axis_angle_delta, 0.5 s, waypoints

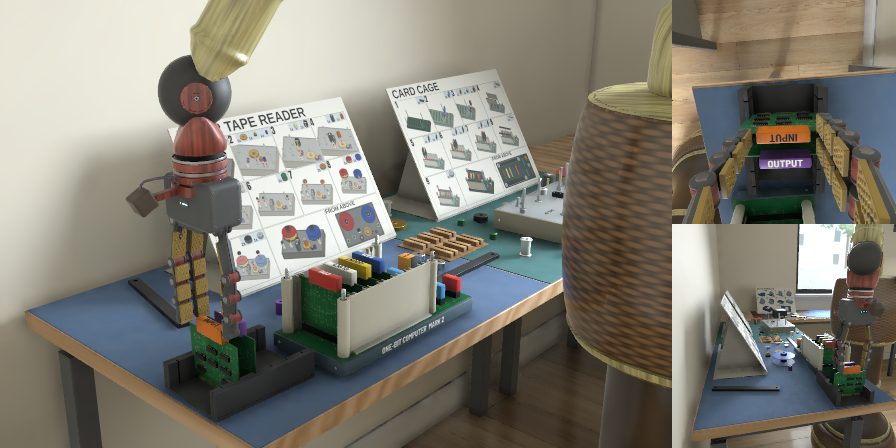R 466 495 113, 0 -2 -100, 99 -13 0, 66. Base. Camera -224 1118 538, 59 -74 -32, -79 -62 -1

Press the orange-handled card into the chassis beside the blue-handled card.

position: 0.0 0.0 -0.4; rotation: 0.72 -0.69 -0.06 0.2; gripper: 2.6
base: 0.0 0.0 0.0
